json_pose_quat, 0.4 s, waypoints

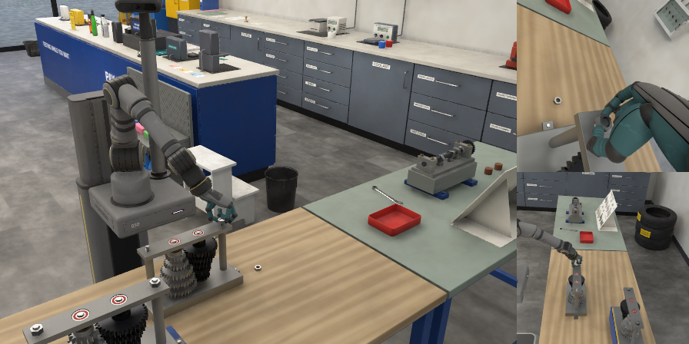R 496 96 1006, -1 0 -100, 76 65 -1, 7, tips 14 26 90, 15 52 91, 5 38 53. Base. Camera 1565 -546 1733, -74 53 -41, 59 81 0
{"arm": {"position": [0.496, 0.096, 1.006], "rotation": [0.005, -0.416, -0.909, 0.004], "gripper": 0.007, "thumb": [0.014, 0.026, 0.090], "index": [0.015, 0.052, 0.091], "middle": [0.005, 0.038, 0.053]}, "base": [0.000, 0.000, 0.000]}

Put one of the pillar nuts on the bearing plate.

{"arm": {"position": [0.494, 0.096, 1.006], "rotation": [0.005, -0.676, -0.736, 0.003], "gripper": 0.000, "thumb": [0.015, 0.030, 0.088], "index": [0.016, 0.046, 0.089], "middle": [0.005, 0.037, 0.053]}}
